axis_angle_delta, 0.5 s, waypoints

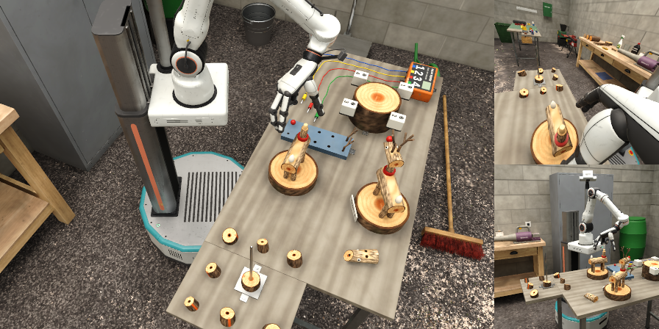R 439 -205 1066, 17 -36 -92, -91 -42 0, 136, tips 22 -15 176, 33 148 177, 9 148 178, -14 57 93, -31 55 84. Base. Camera 244 -1112 2026, 1 60 -80, 100 -2 0

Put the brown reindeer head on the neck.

position: -0.4 -3.2 0.3; rotation: 0.17 0.13 0.98 4.5; gripper: 11.7; thumb: 0.0 1.4 0.1; index: 0.1 -1.3 0.1; middle: 0.0 -1.3 0.0; ring: 0.0 0.0 0.0; little: 0.1 0.0 0.0
base: 0.0 0.0 0.0
